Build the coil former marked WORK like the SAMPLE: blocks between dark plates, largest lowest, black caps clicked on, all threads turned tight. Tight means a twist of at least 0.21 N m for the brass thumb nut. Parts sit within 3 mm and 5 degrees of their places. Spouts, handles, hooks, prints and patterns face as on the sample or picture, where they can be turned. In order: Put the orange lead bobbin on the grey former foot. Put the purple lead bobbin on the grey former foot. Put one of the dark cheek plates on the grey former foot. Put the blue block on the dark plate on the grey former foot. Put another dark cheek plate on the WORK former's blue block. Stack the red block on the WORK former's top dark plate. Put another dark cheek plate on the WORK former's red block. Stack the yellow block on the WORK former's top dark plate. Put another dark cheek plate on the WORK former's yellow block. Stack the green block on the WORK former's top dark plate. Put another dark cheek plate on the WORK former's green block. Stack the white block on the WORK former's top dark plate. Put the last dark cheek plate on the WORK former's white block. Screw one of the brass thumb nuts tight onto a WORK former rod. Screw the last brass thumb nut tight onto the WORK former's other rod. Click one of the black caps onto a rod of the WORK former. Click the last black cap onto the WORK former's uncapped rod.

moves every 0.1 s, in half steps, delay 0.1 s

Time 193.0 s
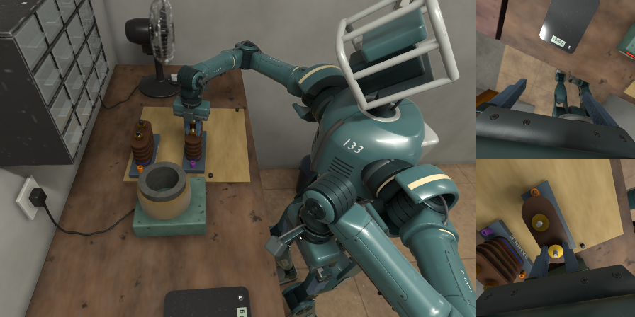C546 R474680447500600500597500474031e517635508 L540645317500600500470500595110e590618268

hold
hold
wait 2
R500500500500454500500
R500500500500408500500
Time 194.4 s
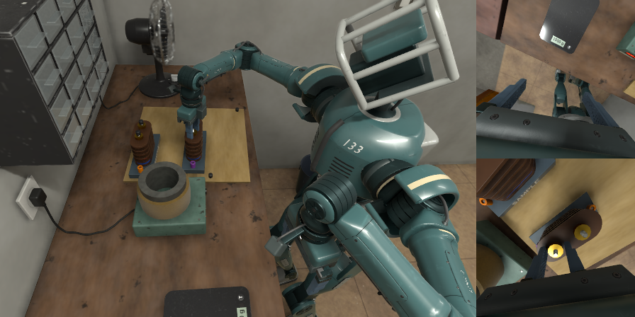C546 R474680447500600500509500600034e517635508 L540645317500600500470500595110e590617268

R500500500500390500500
R500500500502390499500
R500500500502388499500
R500500500500388500500e500496500
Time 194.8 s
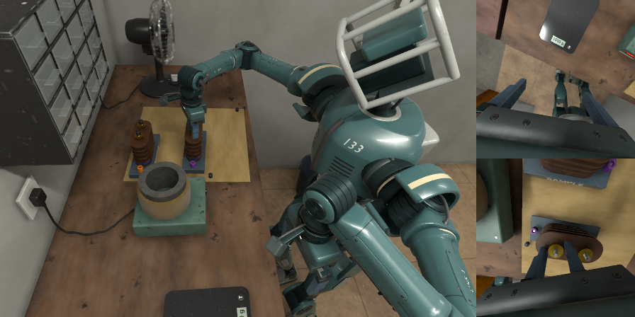C546 R474680447500600500441500581034e517635507 L540645317500600500470500595110e590617268

R500500500500390500500
R500500500502390499500
R500500500502388499500
R500500500499388498500
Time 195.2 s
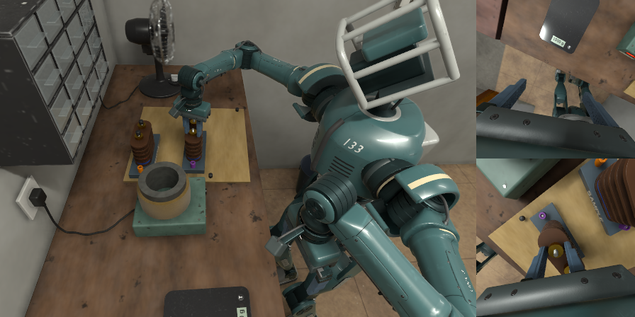C546 R474680447500600500400500502034e517635507 L540645317500600501470499595110e590617268

R500500500499390498500e501492502
R500500500502390499500
R500498500502390499500
R500500500500388500500
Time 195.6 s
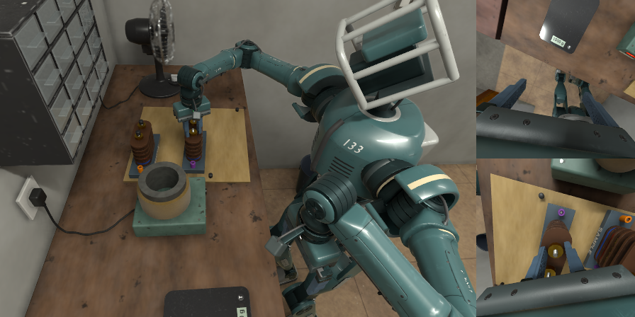C546 R474680447500600500424500435034e517634507 L540645317500600500470499595110e590618268

R500500500500388500500
R501500502500388500500
R500500500502390499500
R500500500502390499500
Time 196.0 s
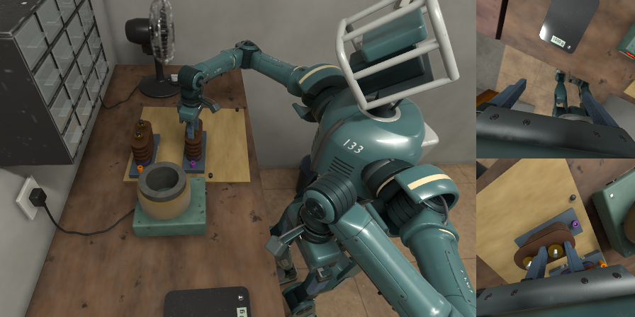C546 R474680447500600500496500400034e517635508 L540645317500600500470499595110e590618268

R500500500502388499500
R500500500500396500500e500494500
R500500500500434500500
hold
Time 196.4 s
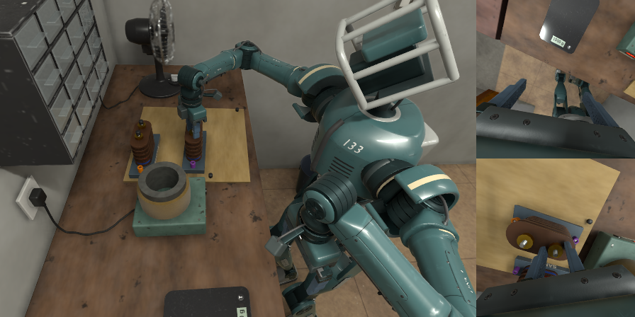C546 R474679447500600500566500425034e518634508 L540645317500600500470500595110e590617268

hold
R500500500500500500466
hold
hold
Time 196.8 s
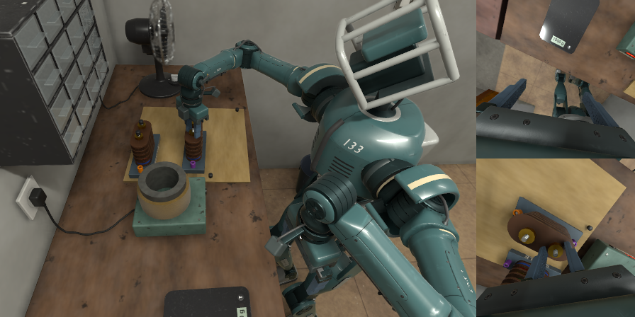C546 R474679447500600500569500428027e518634508 L540645317500600500470500595110e590617268

hold
R500500500500508500500
R500502500500546500500
R500502500500588500500
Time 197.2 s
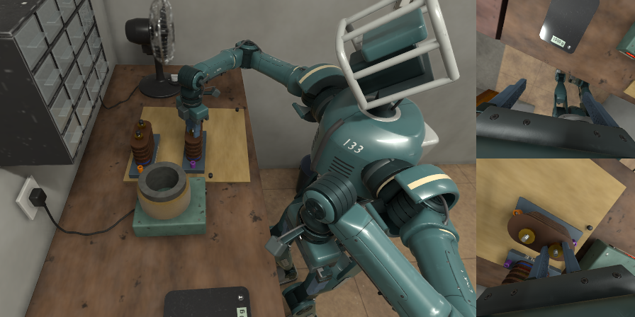C546 R474679447500600500565500424026e517635508 L540645317500600500470500595110e590617268

R500502500500608500500
R500502500498612501500
R500502500498612501500
R500502500498612501500
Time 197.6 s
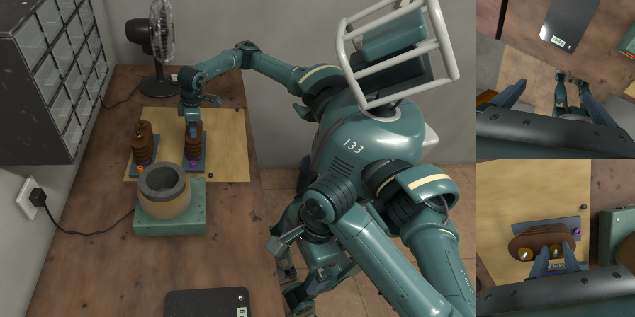C546 R474680447500600500492500400026e517635507 L540645317500600501470499595110e590617268

R500502500498612501500e500496500
R500502500498612501500
R500502500499612503500
R500502500499612503500
